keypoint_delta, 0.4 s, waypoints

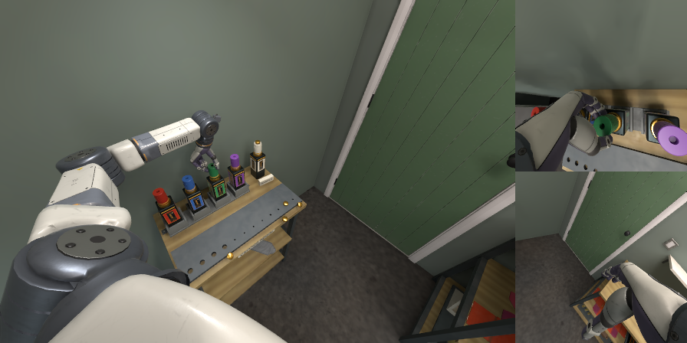R 587 372 -4, 0 100 0, 53 0 85, 96, tips 15 -12 123, 21 106 124, 4 106 125, -13 107 122, -28 104 102. L -196 532 575, 36 93 -10, 89 -37 -24, 35, tips 15 -21 124, 24 -71 125, 6 -71 125, -10 -40 59, -21 -40 54. Base. Head 32 44. Camera 764, 0 69 72, 100 0 0

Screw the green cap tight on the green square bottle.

R500500500 L528500533409506417481495460t502472491i498515496m500514495r500499497l500499497 B500500500
